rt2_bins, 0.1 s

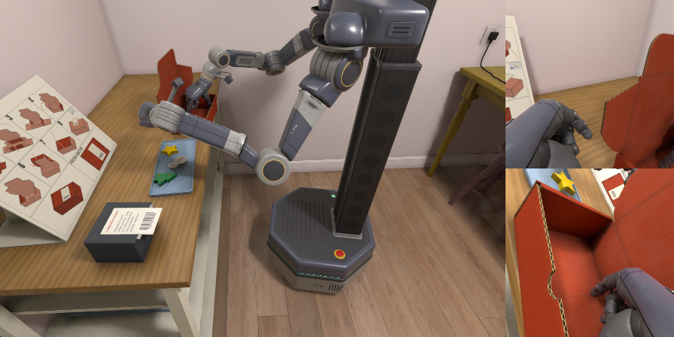R 569 -60 775, 15 -10 -98, 65 76 2, 67, tips 15 -11 122, 15 98 126, 6 44 75, -10 40 66, -21 39 60. L 609 158 869, 5 -74 -67, -96 14 -23, 31, tips 15 -15 124, 15 -79 125, 6 -44 74, -10 -40 66, -22 -39 59. Base. Camera 177 931 1310, 13 -77 -63, -99 -15 -2

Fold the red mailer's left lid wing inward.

0 128 128 128 128 128 128 117 128 128 128 128 128 128 128 128 128 128 128 128 128 128 128 125 122 127 128 128 128 171 128 128 128 128 128 128 128 128 128 128 128 128 128 128 128 128 128 128
